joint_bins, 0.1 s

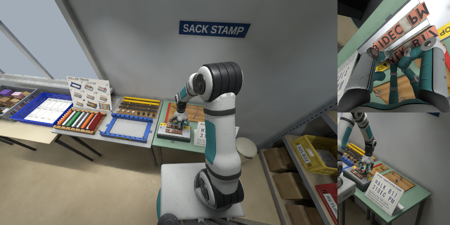R joints -10 32 114 2 46 21, 486 80 98, -20 -1 -98, 96 -22 -19, 16, tips 0 -23 147, 26 -9 109, 7 10 146, -8 10 147, -26 -8 108. Torso joints 731. Base. Camera 18 185 851, 62 -2 -78, -3 -100 0

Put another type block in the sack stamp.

127 126 133 125 121 132 2 128 128 128 128 128 128 128 128 128 128 128 128 128 128 128 128 128 128 128
